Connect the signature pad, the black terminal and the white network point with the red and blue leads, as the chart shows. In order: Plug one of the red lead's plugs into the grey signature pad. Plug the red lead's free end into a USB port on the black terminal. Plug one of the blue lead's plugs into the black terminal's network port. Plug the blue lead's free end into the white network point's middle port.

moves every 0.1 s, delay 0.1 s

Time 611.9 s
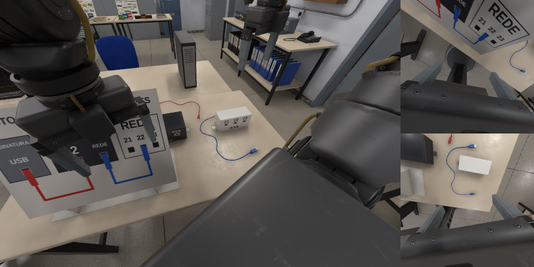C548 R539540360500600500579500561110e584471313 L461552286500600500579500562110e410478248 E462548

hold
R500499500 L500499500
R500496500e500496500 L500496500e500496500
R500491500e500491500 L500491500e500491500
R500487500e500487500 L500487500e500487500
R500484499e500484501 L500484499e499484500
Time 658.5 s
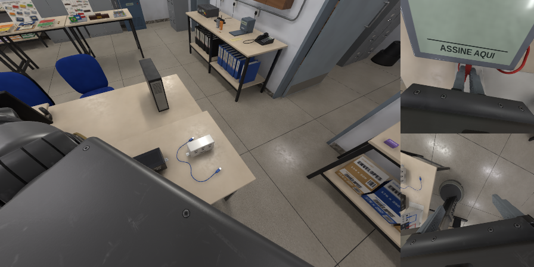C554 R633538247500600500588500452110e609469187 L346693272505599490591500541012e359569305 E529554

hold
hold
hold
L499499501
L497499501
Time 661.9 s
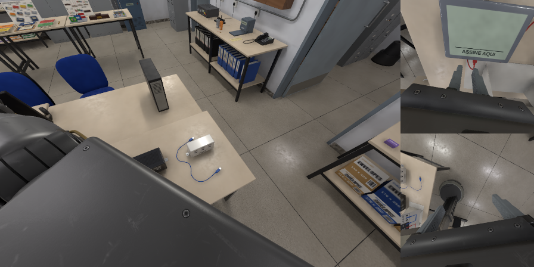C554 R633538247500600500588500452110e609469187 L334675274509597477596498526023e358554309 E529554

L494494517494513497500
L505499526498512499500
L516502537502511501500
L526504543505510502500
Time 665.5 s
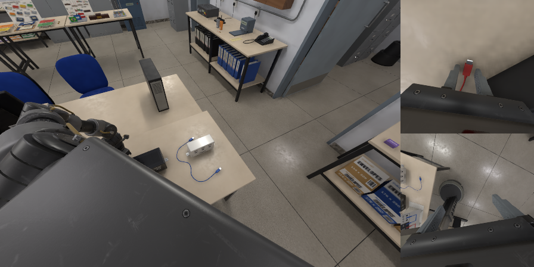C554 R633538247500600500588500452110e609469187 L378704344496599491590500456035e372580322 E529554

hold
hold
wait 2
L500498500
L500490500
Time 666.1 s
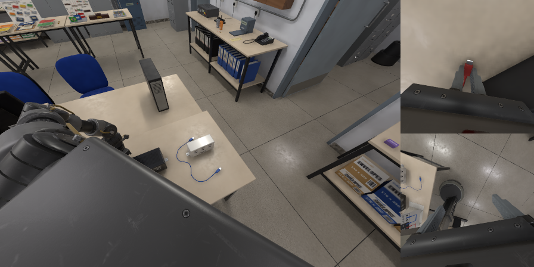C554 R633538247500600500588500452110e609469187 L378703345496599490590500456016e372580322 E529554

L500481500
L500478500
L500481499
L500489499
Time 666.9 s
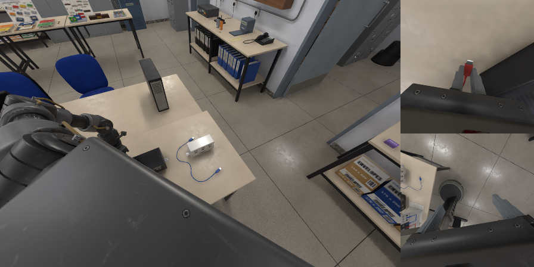C554 R633538247500600500588500452110e609469187 L378695344496599490590500456016e369572321 E529554

L500481498500500501500
L500471494498499501500
L501468488497499502500
L501468481494498503500
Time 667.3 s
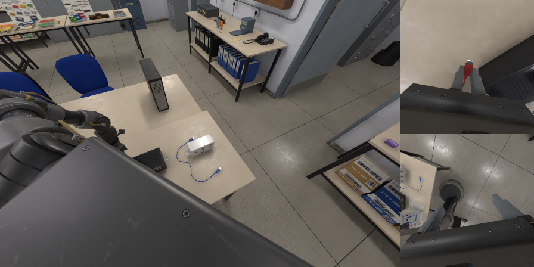C554 R633538247500600500588500452110e609469187 L378687343495599489590500457016e367567320 E529554

L504473472492496503500
L510479463490494504500
L516485456488492504500
L523491452488490504500
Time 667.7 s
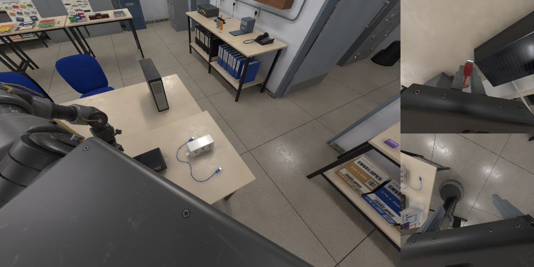C554 R633538247500600500588500452110e609469187 L381676331490597478593501462016e364559319 E529554

L529494451488488503500
L536497456489486503500
L540497464490482502500
L544499476493478501500
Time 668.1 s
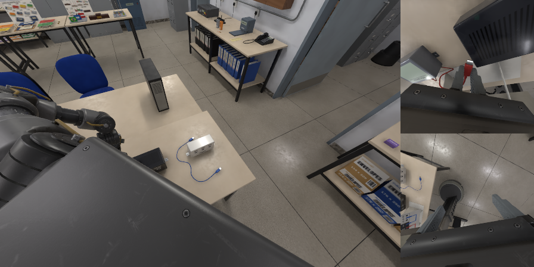C554 R633538247500600500588500452110e609469187 L395674311493591460599500483016e366564320 E529554

L545499487496476500500
L547504495499473499500
L547509498501472499500
L540517498503475500500e506514503
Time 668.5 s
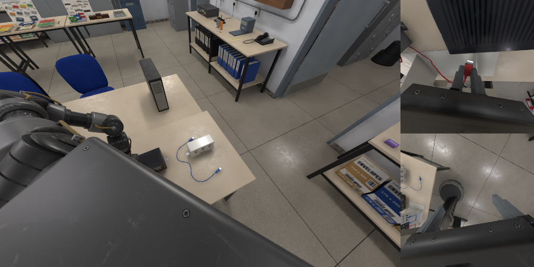C554 R633538247500600500588500452110e609469187 L414675307508590458598500519016e368569321 E529554

L530523497506479501500
L517528498511484504500
L506530500515489506500
L498526502516494507500
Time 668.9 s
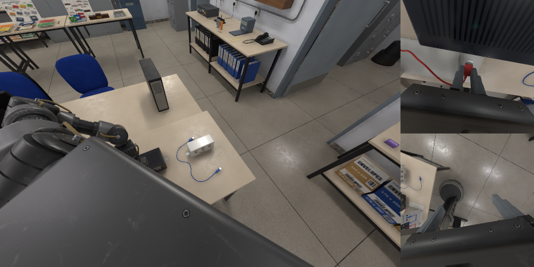C554 R633537247500600500588500452110e608469187 L422686307512595473591501542016e370576321 E529554

L495520502515497506500
L494513502512499505500
L495508502508499504500
L497504501
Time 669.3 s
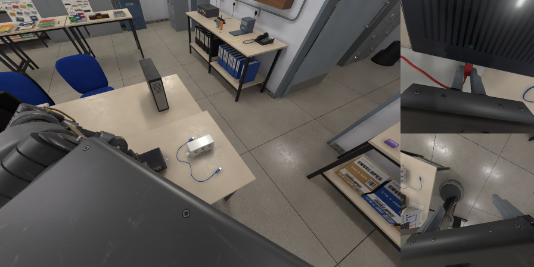C554 R633537247500600500588500452110e609469187 L421692308506599488590500544016e370579319 E529554

L499502500502500501500
hold
hold
hold
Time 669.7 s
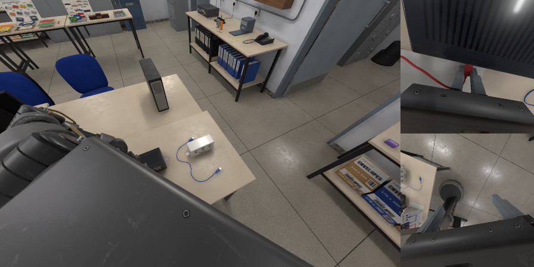C554 R633537247500600500588500452110e609469187 L420693308505599491589500545016e370580318 E529554

L498500502
L498500504
L498500505
L498500503
L498500503
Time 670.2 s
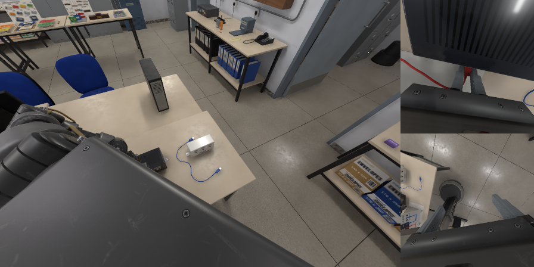C554 R633537247500600500588500452110e609469187 L420693309504599491589500545016e370580318 E529554

L498500504
L497499506
L496500509
L495500512
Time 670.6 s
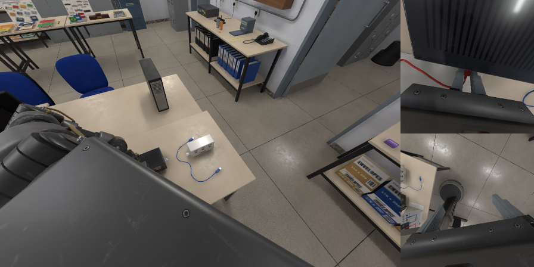C554 R633538247500600500588500452110e608469187 L419693310505599490589500545016e370579319 E529554

L494500513
L494500512
L496500509
L497500505
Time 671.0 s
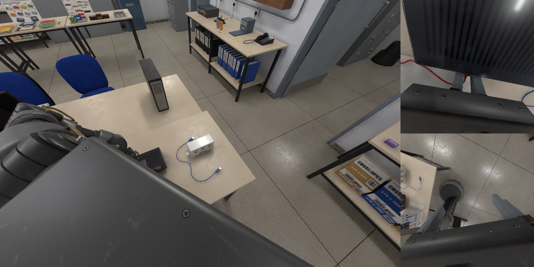C554 R633538247500600500588500452110e608469188 L418692312506599489590500544016e369578320 E529554

L499500502
L500500500
L501500499
hold
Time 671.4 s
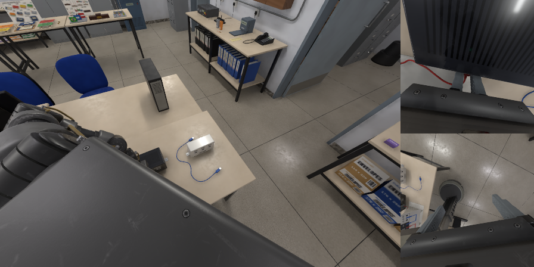C554 R633537247500600500588500452110e609469187 L418693311505599490589500545016e370579319 E529554

hold
hold
hold
L501500499500500500514
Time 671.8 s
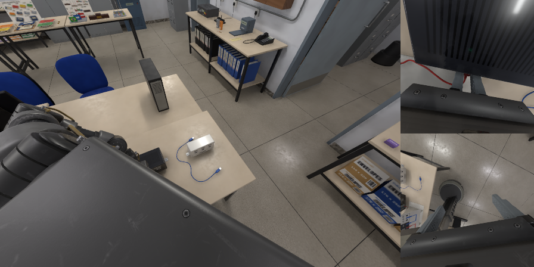C554 R633537247500600500588500452110e609469187 L418693311504599491589500545016e370579319 E529554

L501500499500500499511
hold
L501500499499500500500
hold
hold
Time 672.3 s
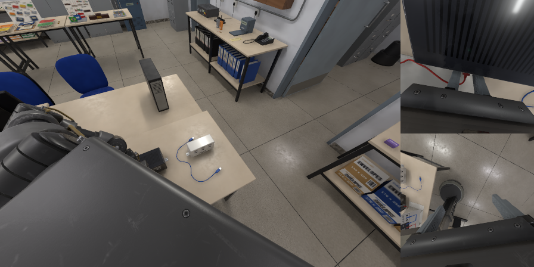C554 R633537247500600500588500452110e609469187 L418693311505599490589500545027e370579319 E529554

L499495501
L499487502
L498475504499501499500
L497465506498502499500
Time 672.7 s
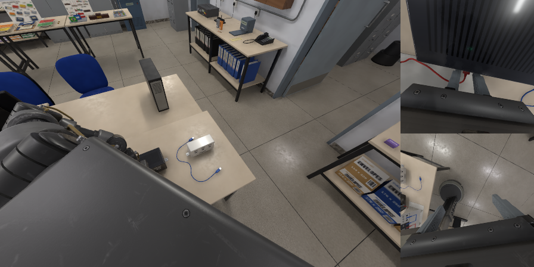C554 R633537247500600500588500452110e609469187 L418690311505599490589500545027e369577319 E529554

L495461511496504498500
L493464517494507497500
L487470524495513498506
L480478529499521500500
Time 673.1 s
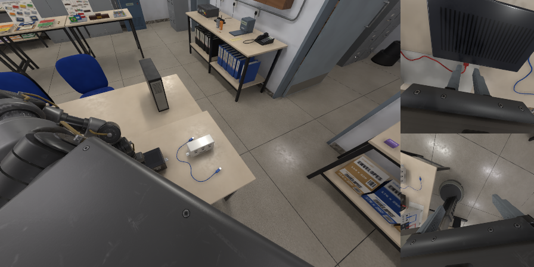C554 R633538247500600500588500452110e608469187 L416674317507598484593500538027e365563320 E529554

L474485532503526501500
L472491530506527501500
L475495524507523501500
L480498516507518501500
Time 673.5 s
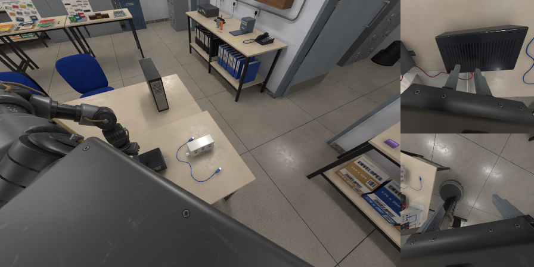C554 R633537247500600500588500452110e609469187 L407669328502599486600499508033e364558319 E529554

L488499509505511500500
hold
L499500501
hold
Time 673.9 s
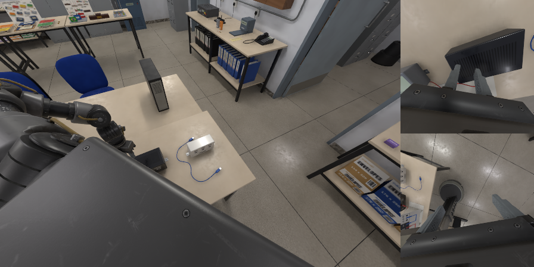C554 R633537247500600500588500452110e609469187 L401668333500600493599500490033e363554318 E529554

hold
B500500499
B502500493
B506500480
R501500500 L501500501 B511500465
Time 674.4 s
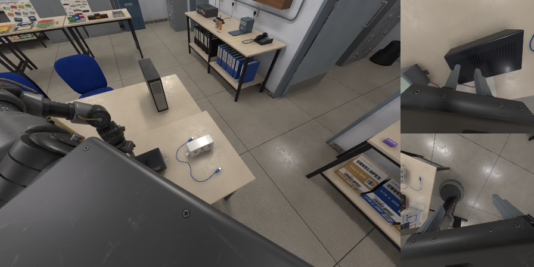C554 R633537247500600500588500452110e609469187 L402668333500600493600500490033e364554319 E529554

R503501501 L503500502 B515499451
R504502501 B518499441
B521499432
L501499500 B522499427
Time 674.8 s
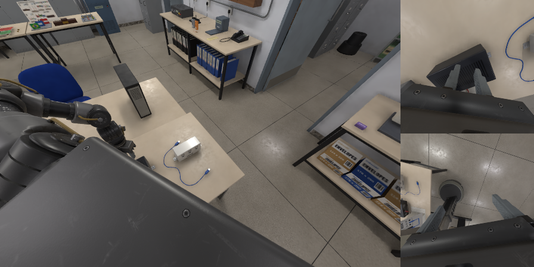C554 R633538247500600500588500452110e609469186 L402668333500600493600500490033e363555318 E529554

R500500498 B523498423
B524498423
B523498428
L501500500 B520499434
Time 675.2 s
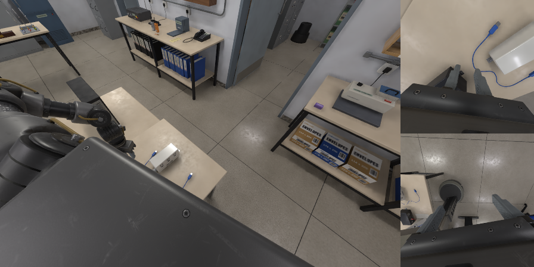C554 R633538246500600500588500452110e609469186 L402668333500600493600500490033e363555318 E529554

B518499441
R499499499 B515499454
L498500498 B511499466
R499499500 B505500481
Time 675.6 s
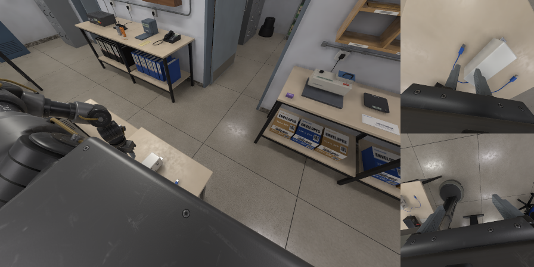C554 R633538246500600500588500452110e608469187 L402668333499600493600500490033e361555316 E529554

hold
R497499500 L497500498
hold
hold
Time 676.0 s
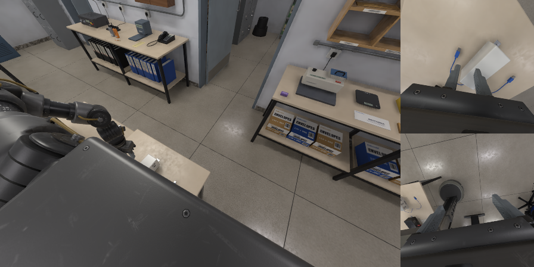C554 R633537247500600500588500452110e609469187 L401668333500600493600500490033e363555318 E529554

hold
hold
L501499500
hold
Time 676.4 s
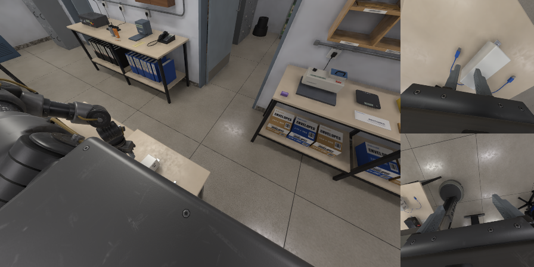C554 R632538247500600500588500452110e608469187 L401668333500600493600500490033e363554318 E529554

hold
hold
L494507498501503500500
L489515496502507500500
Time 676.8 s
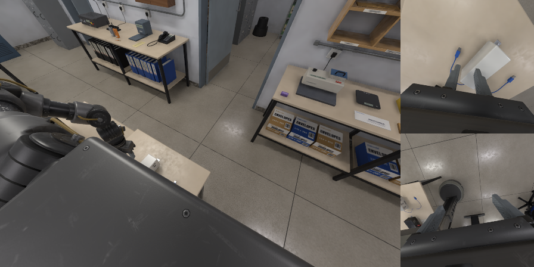C554 R633537247500600500588500452110e609469187 L401668333500600493599500490033e363554318 E529554

L483524493503511500500
L481529493504512499500
L480536492504511499500
L484539494503509499500
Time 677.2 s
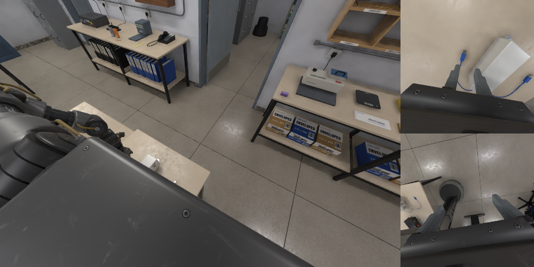C554 R632537247500600500588500452110e609469187 L393681330500600498597500474033e363558317 E529554

L491540496502506499500
L497539499
L500535499
L501529500
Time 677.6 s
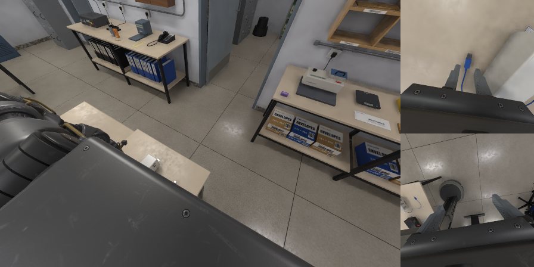C554 R632537247500600500588500452110e609469187 L391697329501600500595499469033e366570317 E529554

L500521499
L500513500
L500507500
hold
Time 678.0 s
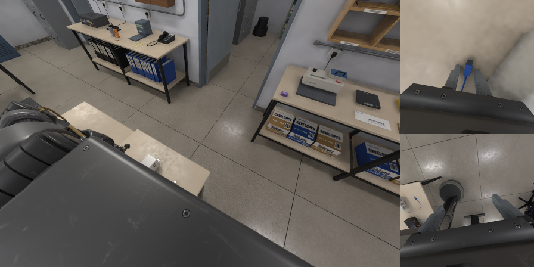C554 R632537247500600500588500452110e609469187 L391703329501600500595499469033e367576317 E529554

hold
L500499500500500500474
hold
hold
hold
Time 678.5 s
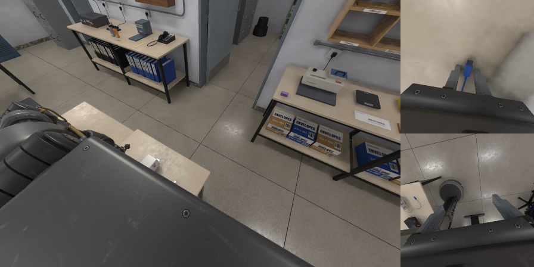C554 R632538247500600500588500452110e609469187 L391703329501600500595499469024e367576317 E529554

hold
hold
L500498500
L500490500
L500481500
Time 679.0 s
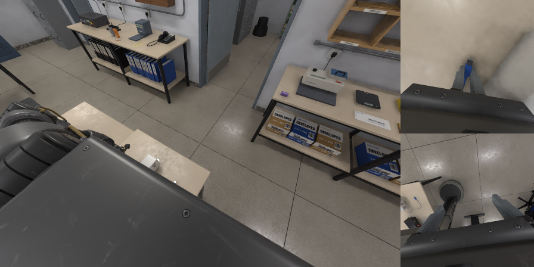C554 R632537247500600500588500452110e609469187 L391703328501600500595499469014e367576317 E529554

L501479500
L501482500
L500489500
hold
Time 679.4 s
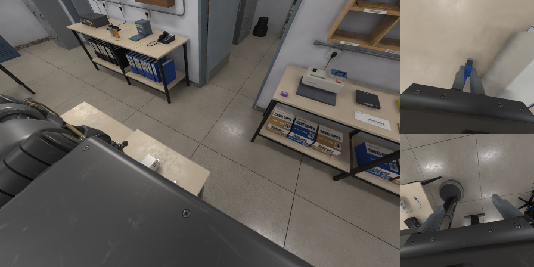C554 R632538247500600500588500452110e609469187 L391695329501600500595499469014e365569317 E529554

hold
hold
L496492495500497500500
L491483488500494501500
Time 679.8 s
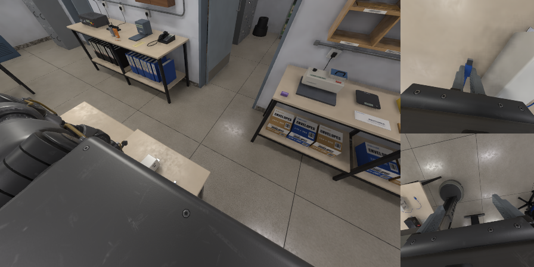C554 R632537247500600500588500452110e609469187 L391694329501600500595499469014e365568317 E529554

L484477478500489501500
L481477468499483500500
L477479459498478499500
L476482453497474499500
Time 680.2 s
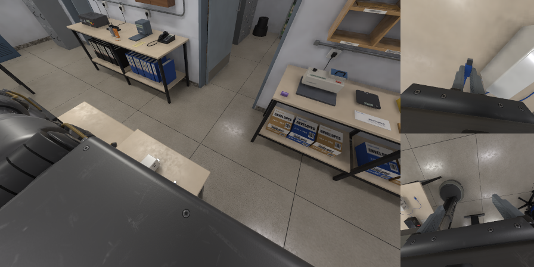C554 R632538247500600500588500452110e608469187 L385686319500600499599500487014e362559315 E529554

L480486449497472499500
L487489448497472500500
L499492449496473499500
L510494450495475498500
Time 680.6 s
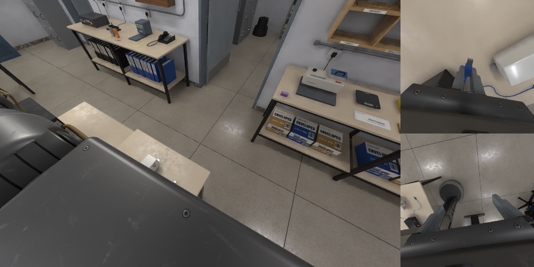C554 R632537247500600500588500452110e609469187 L378680298502600495597500526014e360550313 E529554

L524498454495478498500
L534501456495479498500
L538504456495480497500
L537507457496480497500
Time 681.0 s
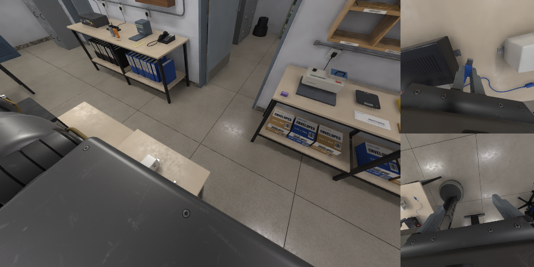C554 R632537247500600500588500452110e609469187 L388679280507599489583500555014e359555312 E529554

L534512456497480497500
L528516457499481498500
L516519459501483500500e503546478
L504519464503486503500
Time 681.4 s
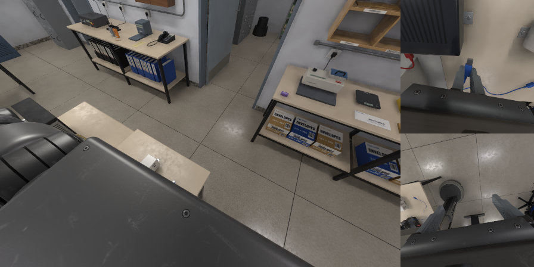C554 R632537247500600500588500452110e609469187 L401685262513598489565500576014e359570306 E529554

L490518473505489506500
L481515479506492509500
L479511488506495509500
L483506496505498507500
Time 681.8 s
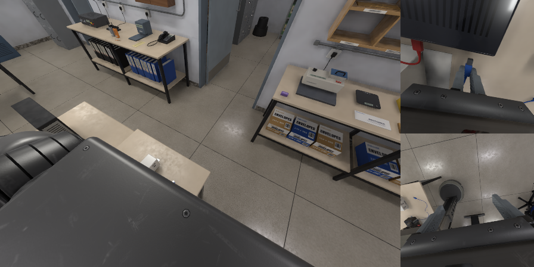C554 R632537247500600500588500452110e608469187 L397692251506600497553500585014e360584296 E529554

L490503501503499504500
L496501502501500502500
hold
L500500500
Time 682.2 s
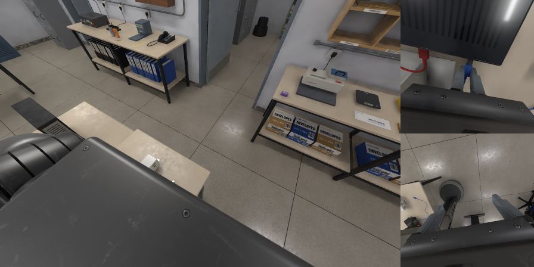C554 R632537247500600500588500452110e608469187 L393693251500600500552500585014e360586292 E529554

hold
L499500500
L497500502
L496500503
L497500503
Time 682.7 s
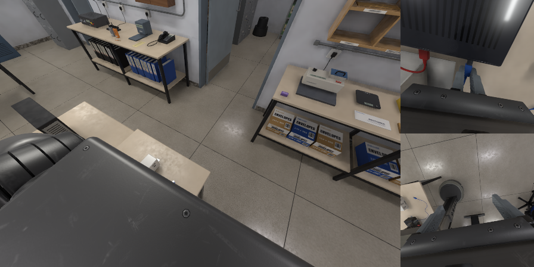C554 R632537247500600500588500452110e608469187 L392693251500600500552500585014e360586293 E529554

L497500502
L497500501
L495500502
L492499505
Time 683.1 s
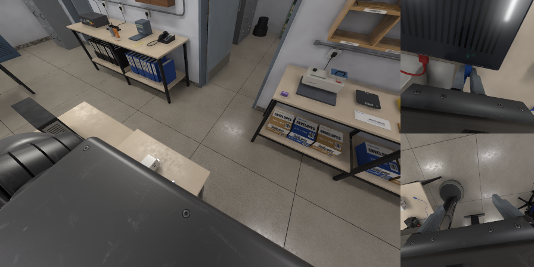C554 R632537247500600500588500452110e608469187 L391693252500600500552500585014e360585293 E529554

L489499507
L487500508
L488500508
hold
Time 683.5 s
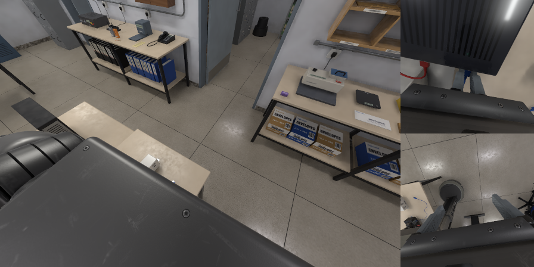C554 R632537247500600500588500452110e608469187 L388693254502600499552500585014e359582296 E529554

L494500504
L497500502
L500500500501500502500
L501500500
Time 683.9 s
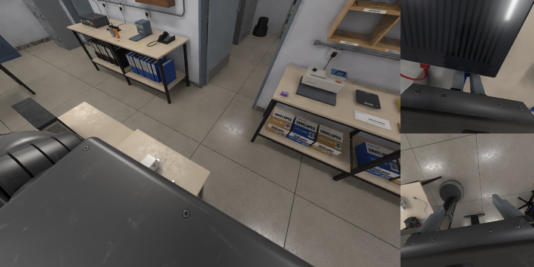C554 R632537247500600500588500452110e608469187 L388693254501600500552500585014e359583295 E529554

L502500499
hold
hold
L502500499500500500514
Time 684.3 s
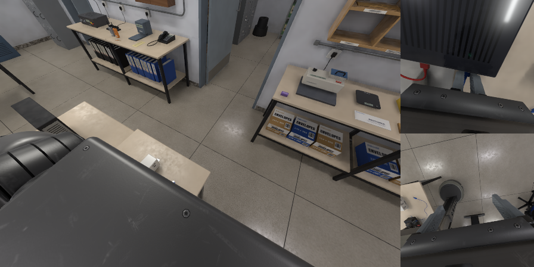C554 R633537247500600500588500452110e609469187 L388693254500600500552500585014e360583295 E529554

L502500499500500500511
hold
hold
hold
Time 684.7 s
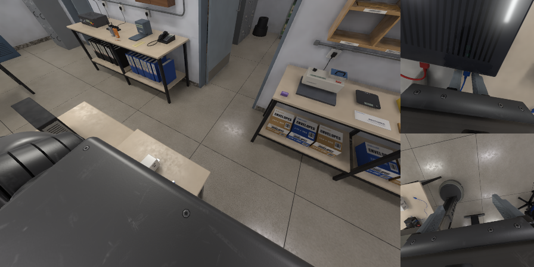C554 R632537247500600500588500452110e608469187 L389693253500600500552500585025e360583294 E529554

hold
L500495500
L499486501
L499474503500503500500
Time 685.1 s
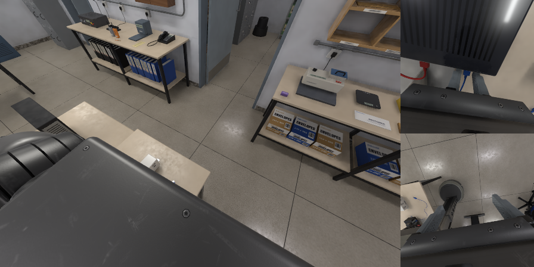C554 R632537247500600500588500452110e608469187 L389692254500600500552500585025e360583294 E529554

L500464506500508500500
L501463510500515500500
L503470513500521500500
L506479517500530499508
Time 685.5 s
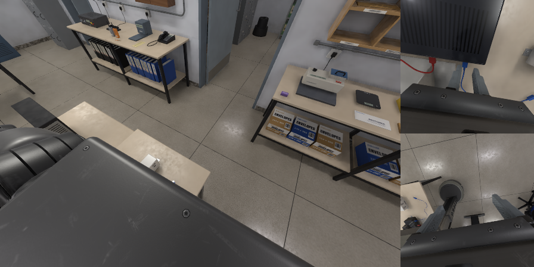C554 R632537247500600500588500452110e608469187 L389678256500600500564500577025e357572299 E529554

L509488520500537499500
L511494522500544500500
L513498520500546500500
L514500519500547500500
